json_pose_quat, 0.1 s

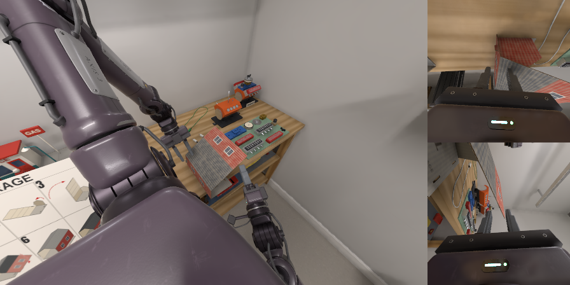R 358 226 140, 42 90 12, -26 -1 96, 30. L 240 441 101, 11 -53 -84, 99 -3 15, 36. Base. Head 53 47. Camera 101 65 590, 42 55 -73, 79 -61 0
{"right": {"position": [0.358, 0.226, 0.140], "rotation": [0.248, 0.065, 0.660, 0.706], "gripper": 0.030}, "left": {"position": [0.240, 0.441, 0.101], "rotation": [0.238, 0.704, 0.653, -0.145], "gripper": 0.036}, "base": [0.000, 0.000, 0.000], "head": [0.917, 0.812]}

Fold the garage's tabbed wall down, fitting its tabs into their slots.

{"right": {"position": [0.367, 0.245, 0.147], "rotation": [0.313, 0.006, 0.637, 0.704], "gripper": 0.022}, "left": {"position": [0.239, 0.442, 0.100], "rotation": [0.235, 0.704, 0.654, -0.147]}, "head": [0.915, 0.812]}
